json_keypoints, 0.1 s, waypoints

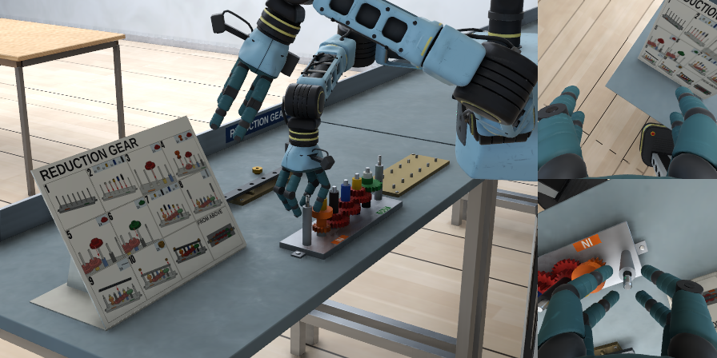R 433 41 95, 2 3 -100, 71 70 3, 33, tips 19 -25 131, 19 24 131, -19 19 130, -19 -19 130. L 488 466 402, 47 6 -88, 13 -99 0, 112, tips 19 66 131, 19 -66 131, -19 -66 131, -19 66 131. Base. Camera 238 1658 733, 15 -93 -34, -99 -16 0
{"right": {"points": [430.8, 37.4, 214.9, 413.9, 22.1, 94.1, 451.3, 59.3, 95.7], "thumb": [18.8, -24.8, 131.0], "index": [18.6, 24.2, 131.4], "middle": [-18.6, 18.6, 129.9], "ring": [-18.6, -18.6, 130.1]}, "left": {"points": [431.7, 458.3, 507.6, 496.5, 400.5, 401.8, 478.8, 531.0, 401.6], "thumb": [18.6, 66.1, 131.0], "index": [18.6, -66.1, 131.0], "middle": [-18.6, -66.1, 131.0], "ring": [-18.6, 66.1, 131.0]}, "base": [0.0, 0.0, 0.000]}

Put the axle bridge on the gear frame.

{"right": {"points": [432.0, 33.1, 269.6, 414.8, 16.6, 148.9, 453.5, 54.6, 150.4], "index": [18.6, 26.0, 131.3], "middle": [-18.6, 24.1, 130.4], "ring": [-18.6, -24.0, 130.5]}, "left": {"points": [431.1, 458.1, 507.6, 496.1, 400.2, 401.9, 478.7, 530.7, 401.8]}, "base": [-0.2, 0.2, 0.000]}
